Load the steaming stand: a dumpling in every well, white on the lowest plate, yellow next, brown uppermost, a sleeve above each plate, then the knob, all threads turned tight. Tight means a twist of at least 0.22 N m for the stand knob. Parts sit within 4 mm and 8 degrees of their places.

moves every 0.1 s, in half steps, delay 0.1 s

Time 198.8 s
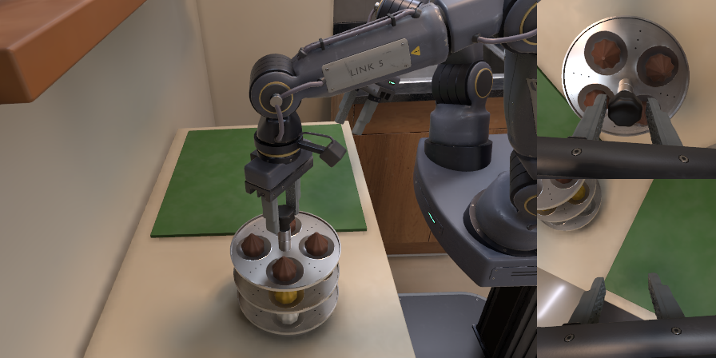C535 R534606448459588477451500587048e601527521 L499613385500600500447500415044e575533386

L504498501500440500500e501498504
L502498501499478502500
L502500501
L502500501500500500460
L504498501500500500460
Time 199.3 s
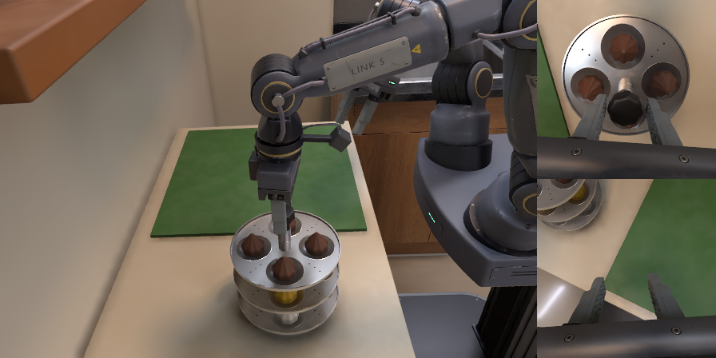C535 R534606448459588477451500587048e600526521 L499613385500600500481500402044e575532388

L502498501500500500460
L502498501500502500460
hold
L503498499500500500500
hold
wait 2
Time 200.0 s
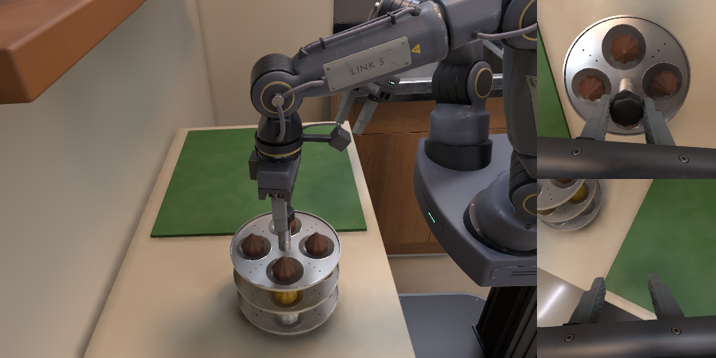C535 R534606448459588477451500587048e600526521 L499613385500600500481500402034e575532388

hold
L503498499500546500500
L503498499500592500500
L503498499500610500500
L503498499500612500500
L501498498500612500500
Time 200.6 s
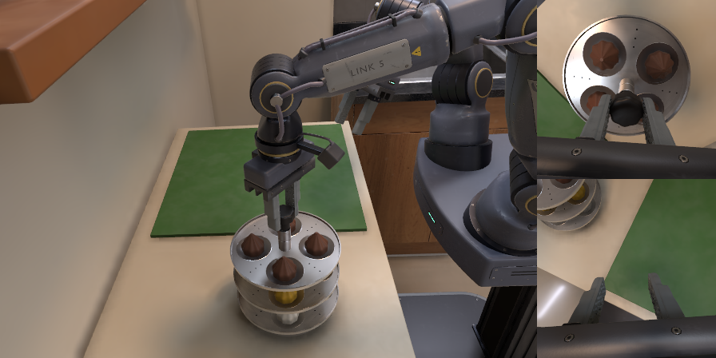C535 R534606448459588477451500587048e600526521 L499613385500600500426500433034e575533385

L501498498499614502500
L501498498499612502500
L501500498500612500500
L501500498499614502500
L501500498499614502500
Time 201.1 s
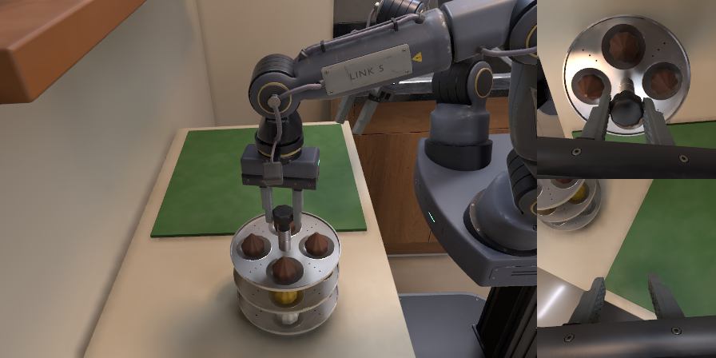C535 R534606448459588477451500587048e600526521 L499613385500600500405500530034e575534380

L501500498499614502500
L501500498499614502500
L501500498499614502500
L501500498499610502500
L501500498499610502500
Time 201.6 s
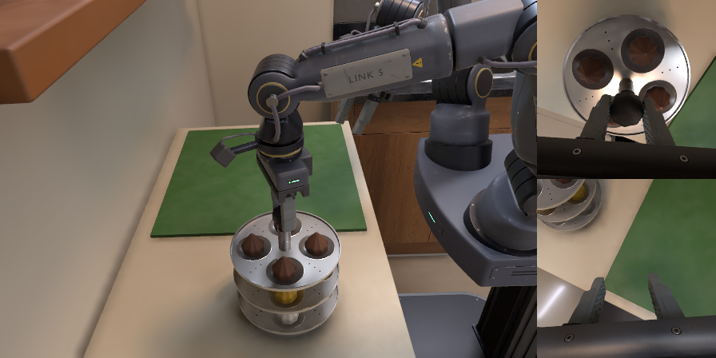C535 R534606448459588477451500587048e600526521 L499613385500600500479500598034e575535375

L500500500500612500500
L500500500500612500500
L500500500499612502500
L500500500499612502500
L500500500500614500500
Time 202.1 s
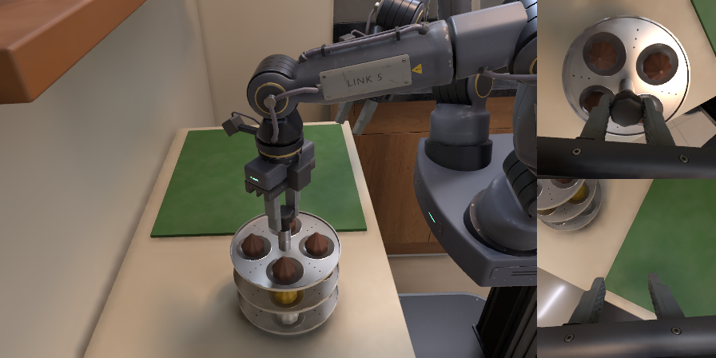C535 R534606448459588477451500587048e600526521 L499613385500600500580500559034e574537371

L500500500500612500500
L500500500499612502500
L500500500499612502500e497512478
L500500500499610502500
L502500501500612500500
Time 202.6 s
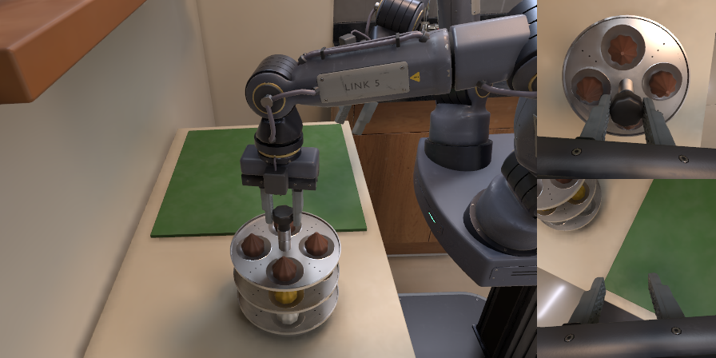C535 R534606448459588477451500587048e600526521 L499613385500600500595500470034e574539367

L502500501500612500500
L502500501500614500500
L502500501500606500510
L503500499500566500500
hold
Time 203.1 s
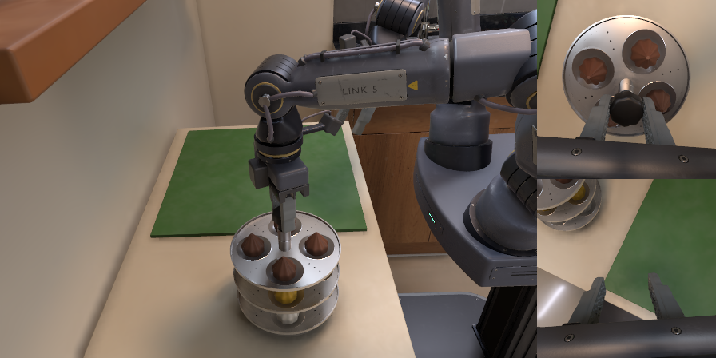C535 R534606448459588477451500587048e600526521 L499613385500600500525500403034e573542362

hold
hold
hold
L501498503500494500500
L501498503500458500500
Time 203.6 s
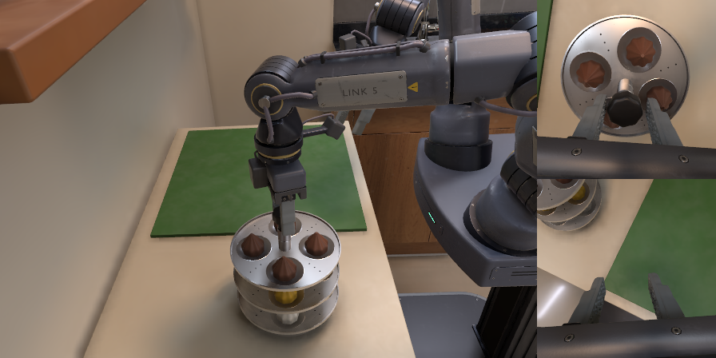C535 R534606448459588477451500587048e600526521 L499613385501600500524499403044e573542362

L501496503499418502500
L502496501499398502500
L504498501500394500500
L502498501502394501500
L502498501500396500500
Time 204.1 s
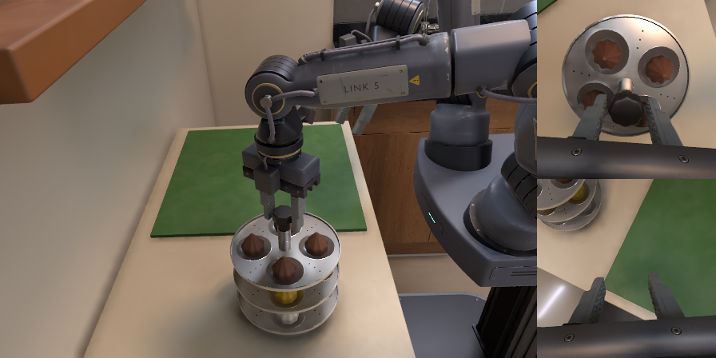C535 R534606448459588477451500587048e600526521 L499613385500600500586500450044e574540365

L504498501500396500500
L501498503500396500500
L501498503500396500500
L502498501500398500500
L502498501500396500500
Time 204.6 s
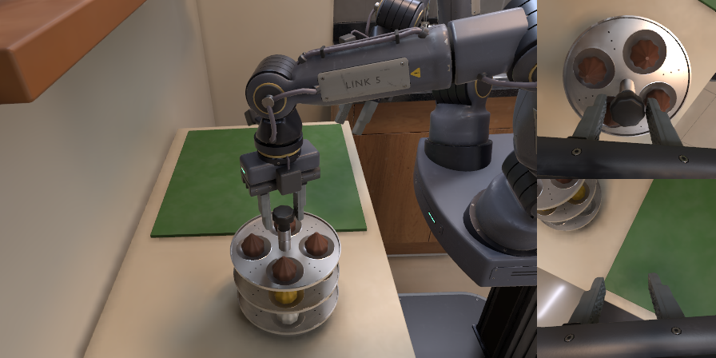C535 R534606448459588477451500587048e600526521 L499613385500600500590500543044e574538370

L502498501500394500500
L502498501500396500500
L504498501500396500500
L504498501500396500500
L502498501500396500500
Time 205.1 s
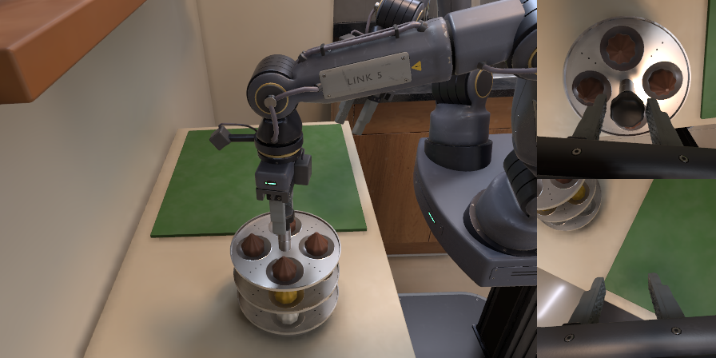C535 R534606448459588477451500587048e600526521 L499613385500600500505500600044e575536374

L502498501500396500500
L502500501500394500500e499498508
L502500501500398500500
L502498501500396500500
L502498501499396502500
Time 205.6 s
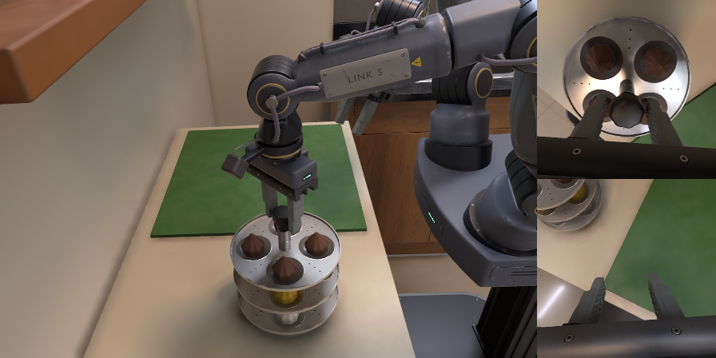C535 R534606448459588477451500587048e600526521 L499613385500600500420500560044e575535378

L502498501499396502500
L502498501500396500500
L502498501502396501500
L502498501502396501500
L504498501500396500500
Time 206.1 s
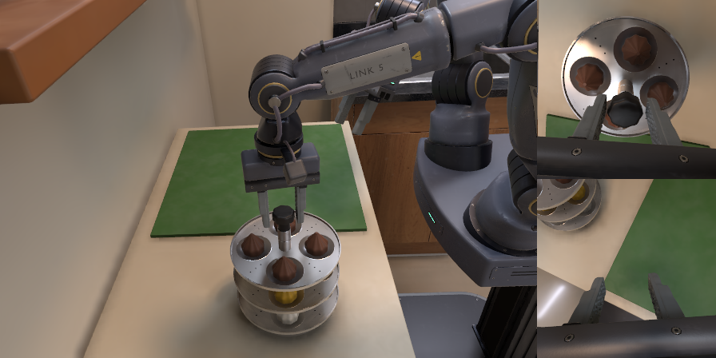C535 R534606448459588477451500587048e600526521 L499613385500600500405500468044e575533382

L502500501500396500500
L501500503500396500500
L502498501500396500500
L502498501500402500500
L504498501500440500500
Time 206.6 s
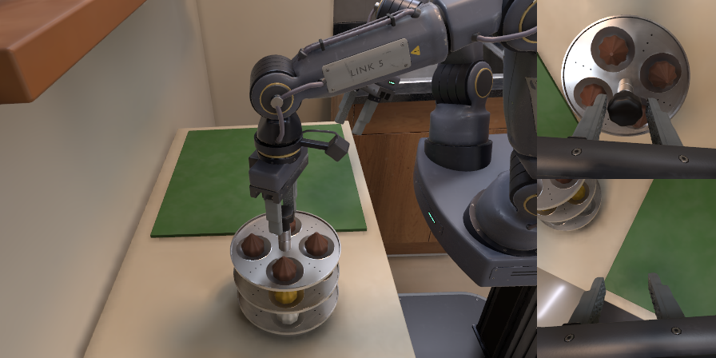C535 R534606448459588477451500587048e600526521 L499613385500600500472500404044e574532388

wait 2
L502498501500500500460
L502498501500500500460
L502500501500500500460
hold
L502498501500500500460
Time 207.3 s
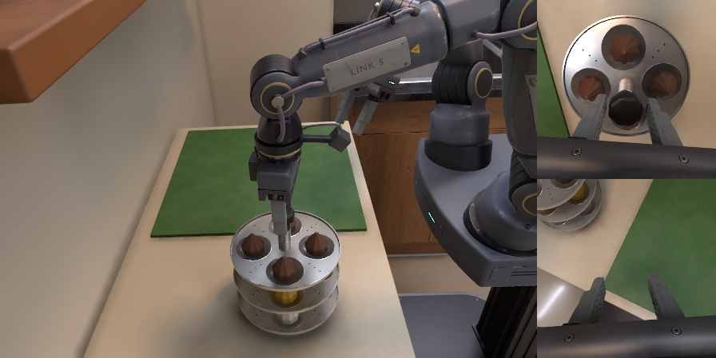C535 R534606448459588477451500587048e601526521 L499613385500600500481500402035e574532388

hold
hold
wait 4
L503498499499546502500
L503498499499594502500
L503498499499612502500
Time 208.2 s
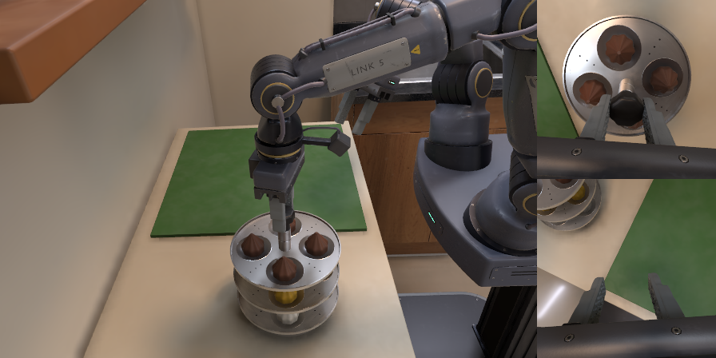C535 R534606448459588477451500587048e600526521 L499613385500600500459500409034e575532387

L501498498498612499500
L501498498497610501500
L501498498499610502500
L501500498499612502500
L501500498499610502500
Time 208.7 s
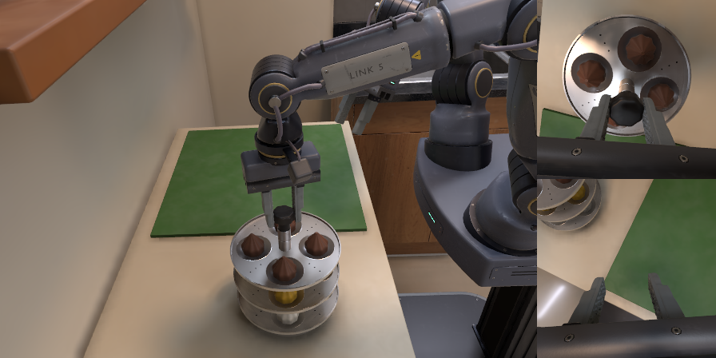C535 R534606448459588477451500587048e601526521 L499613385500600500401500489034e575533382

L501500498499612502500
L501500498499614502500
L501500498499612502500
L501500498499612502500
L501500498499612502500
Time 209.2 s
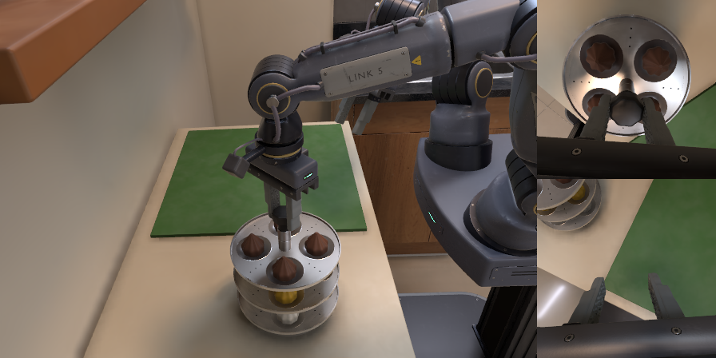C535 R534606448459588477451500587048e600526521 L499613385500600500441500581034e575535378

L501500498499612502500e499508477
L501500498500612500500
L500500500500612500500
L500500500502612501500
L500500500502610501500
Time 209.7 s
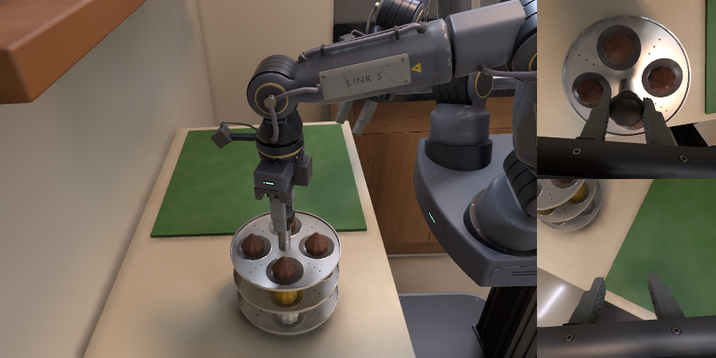C535 R534606448459588477451500587048e600526521 L499613385500600500540500592034e574537373

L500500500500612500500
L500500500500612500500
L500500500500612500500
L500500500500614500500
L500500500500610500500
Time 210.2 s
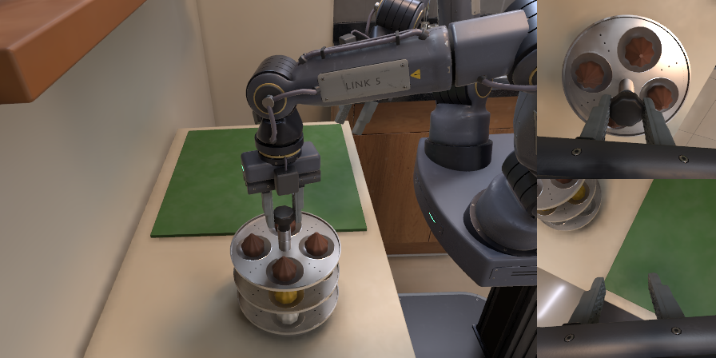C535 R534606448459588477451500587048e600526521 L499613385500600500600500501034e574539368

L502500501500612500500
L502500501500612500500
L502500501500614500500
L502500501500612500500
L502500501500606500510
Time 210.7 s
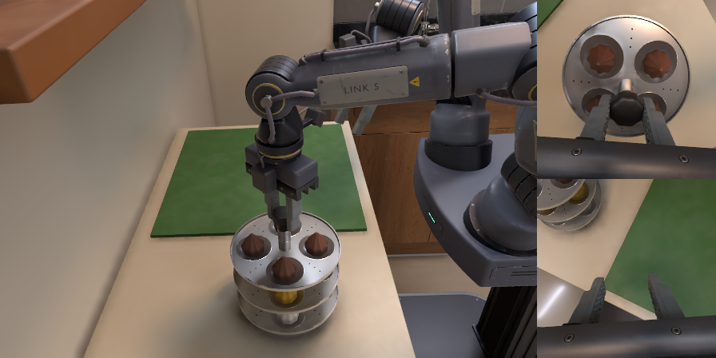C535 R534606448459588477451500587048e600526521 L499613385500600500560500420034e574540365

L503500499500566500500
L503500499500524500500
L503500499500504500500
hold
hold
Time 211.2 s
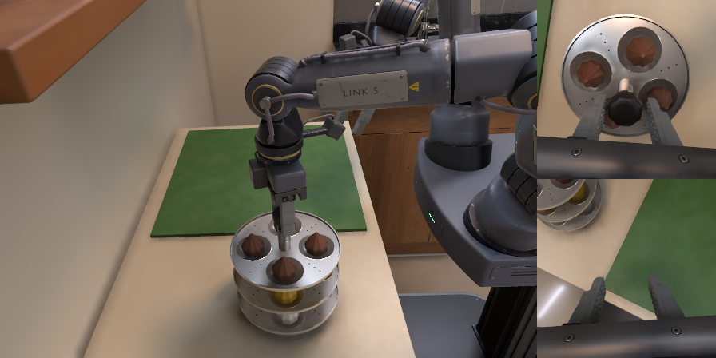C535 R534606448459588477451500587048e600526521 L499613385500600500524500403044e573542363

L501498503500492500500
L501498503500454500500
L501496503500412500500
L502496501500392500500
L502498501500386500500
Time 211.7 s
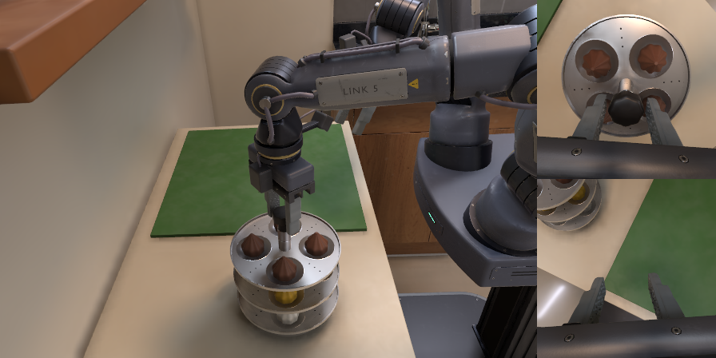C535 R534606448459588477451500587048e600526521 L499613385500600500563500423044e573541364

L502498501500388500500e501494509
L504498501500388500500
L504498501500388500500
L501498503500388500500
L501498503500388500500
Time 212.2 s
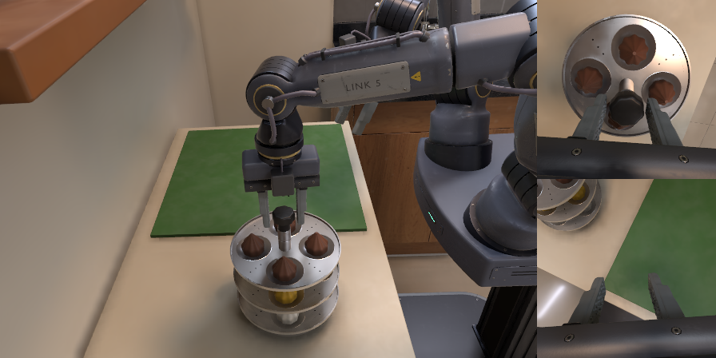C535 R534606448459588477451500587048e600526521 L499613385500600500596500527044e574538369

L502498501500390500500
L502498501500388500500
L502498501500388500500
L502498501500388500500
L502498501500388500500
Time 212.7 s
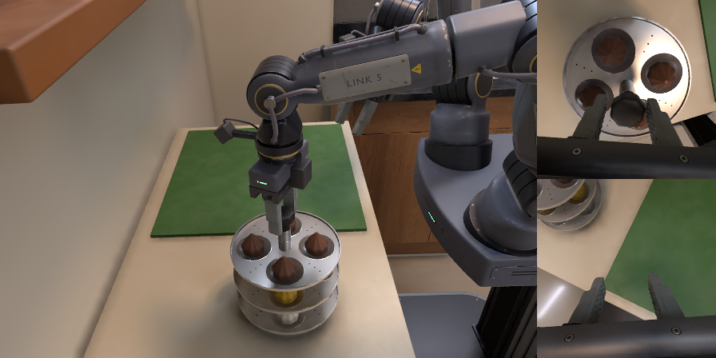C535 R534606448459588477451500587048e600526521 L499613385500600500536500593044e574537372

L502498501500388500500
L502498501500386500500
L504498501500386500500
L504500501500388500500
L502500501500388500500
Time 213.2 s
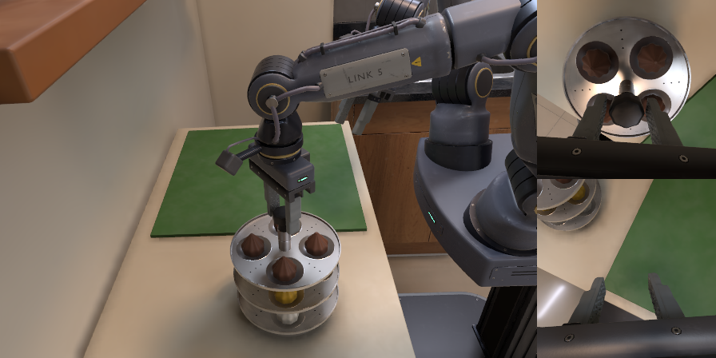C535 R534606448459588477451500587048e600526521 L499613385500600500437500578044e575535377

L502498501500388500500
L502498501500388500500
L502498501499388502500
L502498501499388502500
L504498501502388501500e500500513
